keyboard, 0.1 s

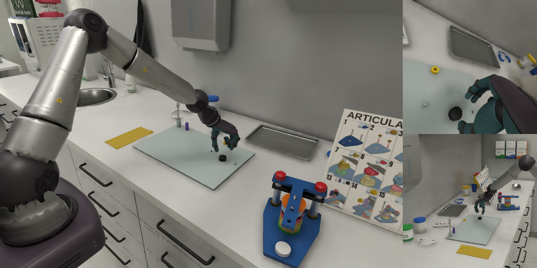R 82 480 780, -1 100 0, 92 0 38, 42, tips 15 18 124, 23 75 125, 6 75 125, -10 40 66, -21 39 60. Base. Camera 549, 0 48 88, 100 1 0

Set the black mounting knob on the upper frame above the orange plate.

> a1 f14 w1 x1
